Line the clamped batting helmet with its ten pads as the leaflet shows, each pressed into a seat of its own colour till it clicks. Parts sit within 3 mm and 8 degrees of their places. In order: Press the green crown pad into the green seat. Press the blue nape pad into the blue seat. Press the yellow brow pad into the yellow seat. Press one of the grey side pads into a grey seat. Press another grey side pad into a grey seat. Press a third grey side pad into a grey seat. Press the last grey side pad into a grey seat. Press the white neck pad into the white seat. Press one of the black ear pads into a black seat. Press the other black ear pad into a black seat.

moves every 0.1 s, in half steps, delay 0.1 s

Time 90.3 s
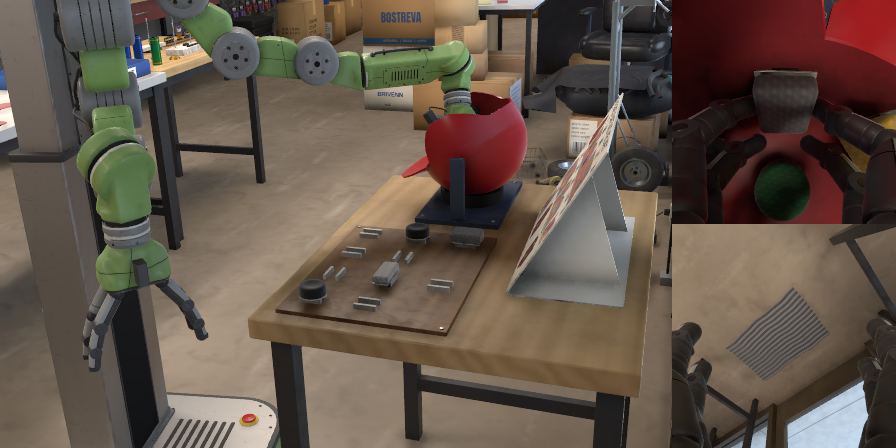C521 R429631492500600500588500547126t518426647i518574647m482574647r482426647e408589564 L564635668502588452452543577038t518527646i518473646m482477647r482523647e486573691

L498498501t500501500i500499500m500498500r500502500
L498498501t500501500i500498500m500497500r500503500
L497494504t500502500i500498500m500496500r500504500
L499482512t500503500i500497500m500496500r500504500
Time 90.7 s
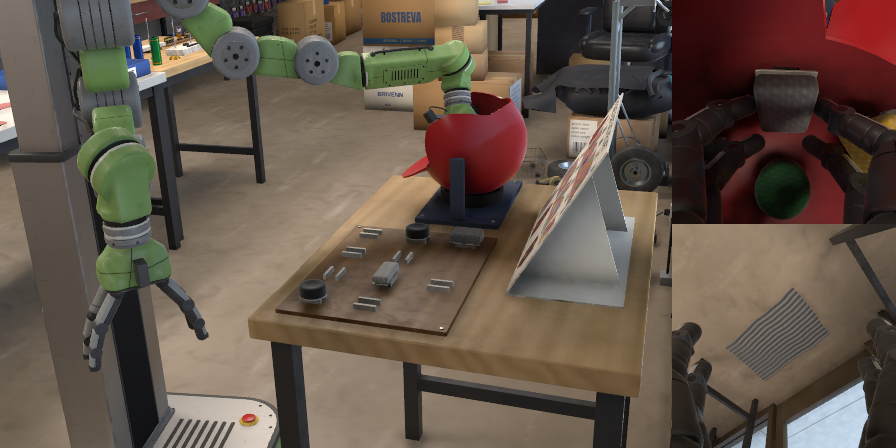C521 R429631493500600500588500547126t518426647i518574647m482574647r482426647e408589564 L564634669502588452452543576043t518530646i518471646m482475647r482525647e486573691

L502470521i500499500
L503446532t500501500m500494499r500506499
L501426540501502497500t500501500i500498500m500494499r500506499
L491410539503504494500t500505501i500494501m500491500r500509500
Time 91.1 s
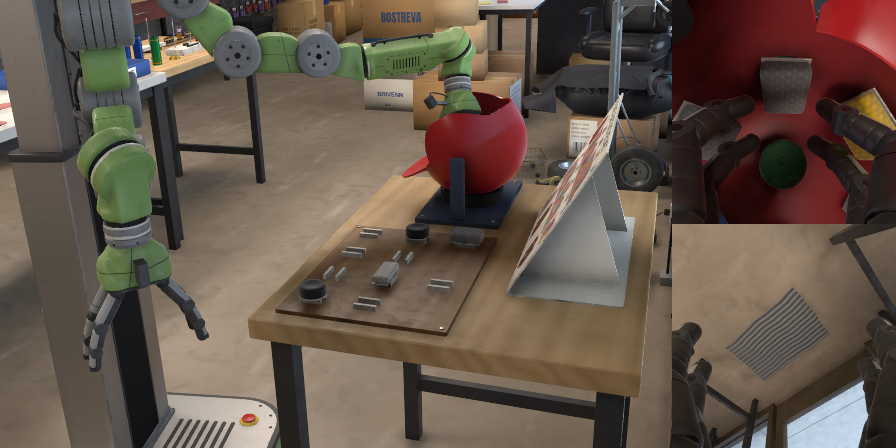C521 R429631493500600500588500547126t518426647i518574647m482574647r482426647e408589564 L565626674503588452452543577047t518532646i518469646m482471647r482530647e487569693

L479402529504504491500r500507500
L465400511505504488500
L452404491507506487500i500498500m500498500e451490489
L443414469508508485500e448502475
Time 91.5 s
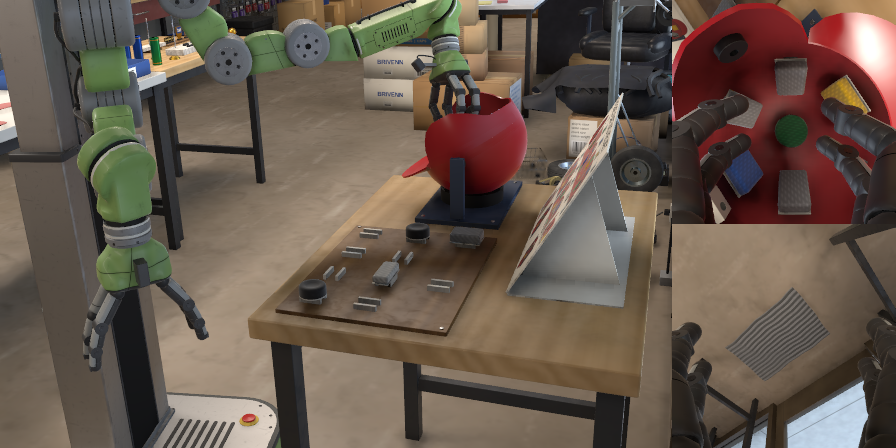C521 R429631493500600500588500547126t518426647i518574647m482574647r482426647e408589564 L560605679509589456458544579057t518537647i518464647m482463647r482537647e481564695

L439426449509510484500e445504468
L440444430511514483500e446506458
L444460416514516484500
L455482406516520483500
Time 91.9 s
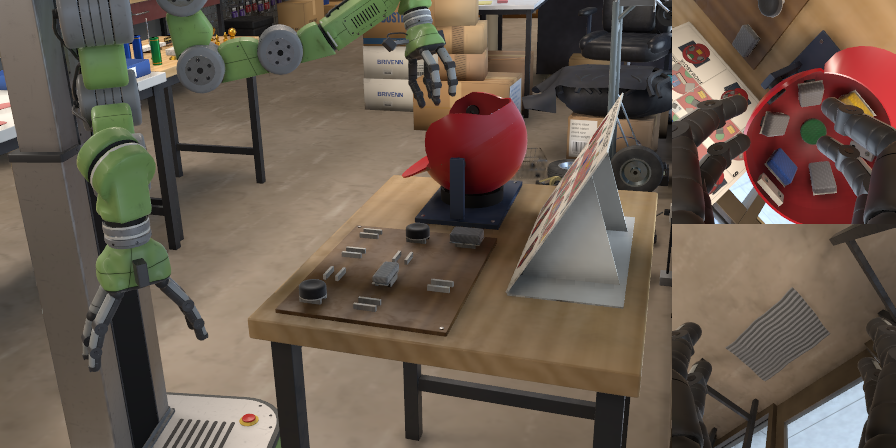C521 R429631493500600500588500547126t518426647i518574647m482574647r482426647e408589564 L548590667519591462470542586058t518537647i518463647m482463647r482538647e468565688

L466502401517524480500
L479524400517526482500
L492542407517526482500
L504556417517526482500
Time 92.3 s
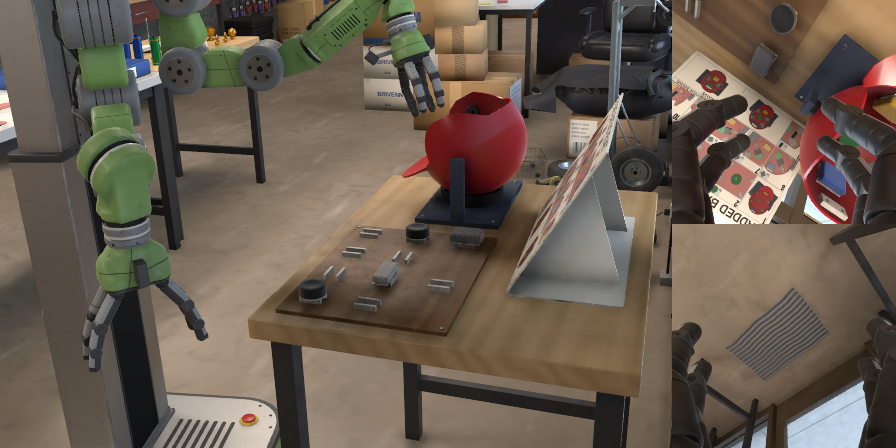C521 R429631492500600500588500547126t518426647i518574647m482574647r482426647e408589564 L542592645526592471492532594058t518537647i518463647m482463647r482538647e460572678

L511566426516528483500
L519574433515528481500
L524580438517526480500
L527586445517526480500
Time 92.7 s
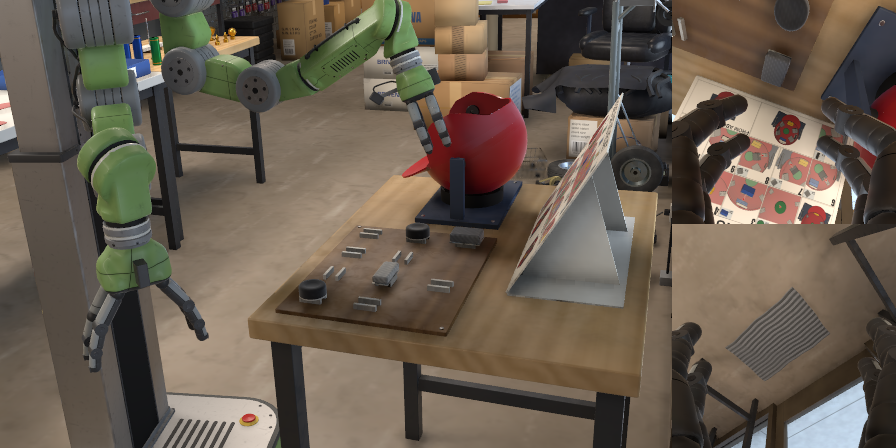C521 R429631492500600500588500547126t518426647i518574647m482574647r482426647e408589564 L546608629533591477515519597058t518537647i518463647m482463647r482538647e460581670

L527590452516526483500
L525590462514522484500
L523588470512518485500
L516570483507512487500
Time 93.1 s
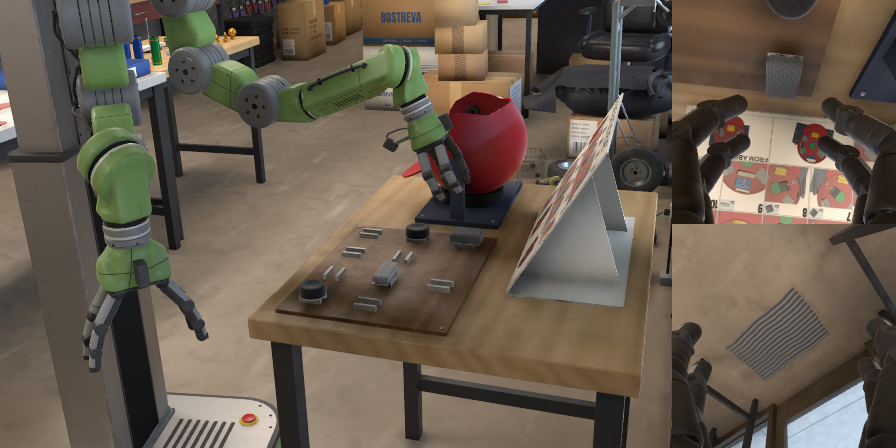C521 R429631492500600500588500547126t518426647i518574647m482574647r482426647e408589564 L552627619540590482533504594058t518537647i518463647m482463647r482538647e460588665

L505548493503508492500
L500524500
L499508503
hold
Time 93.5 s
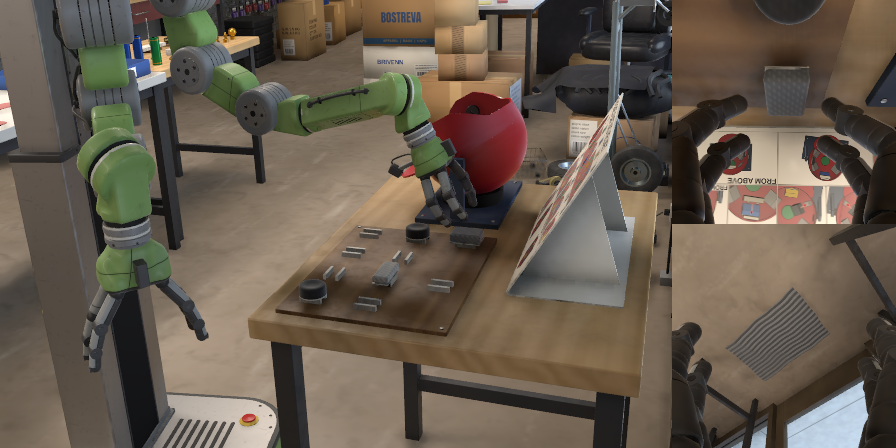C521 R429631492500600500588500547126t518426647i518574647m482574647r482426647e408589564 L554636616543588482539500592058t518537647i518463647m482463647r482538647e459592664

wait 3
L499498503
L500498504
hold
hold
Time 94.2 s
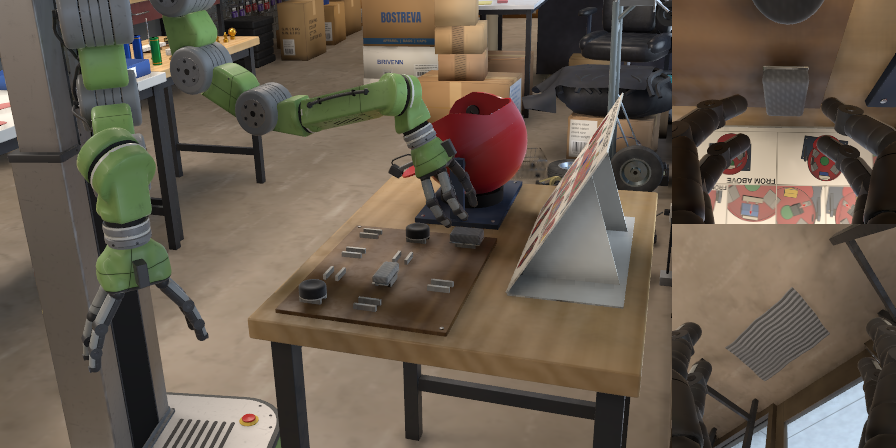C521 R429631492500600500588500547126t518426647i518574647m482574647r482426647e408589564 L554636617543588482538500592058t518537647i518463647m482463647r482538647e459592664

hold
L512512496502500499500
L524524490t500497500i500503500m500503500r500497500
L527528488t500495500i500505500m500505500r500495500
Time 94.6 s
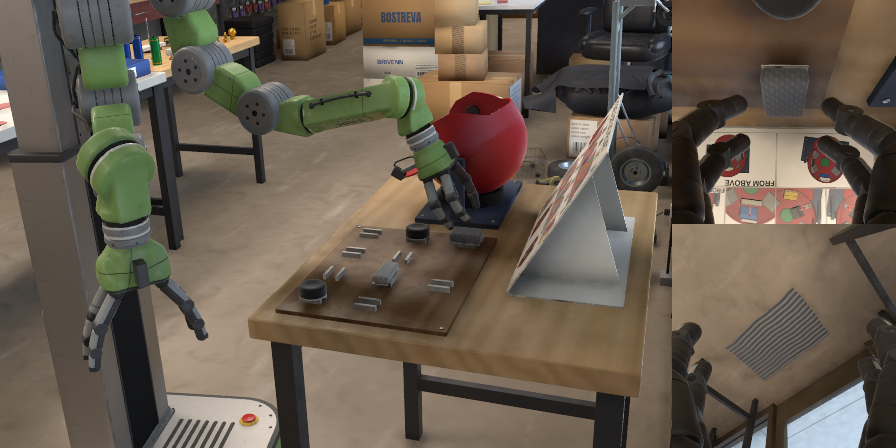C521 R429631493500600500588500547126t518426647i518574647m482574647r482426647e408589564 L556638616543588482538500592058t518537647i518463647m482463647r482538647e460591664

L525528491500498500500t500499500i500501500m500501500r500499500
L514526497t500491498i500513498m500513498r500487498
L503520501t500499500i500502500m500502500r500498500
L499512503t500493498i500509498m500509498r500491498
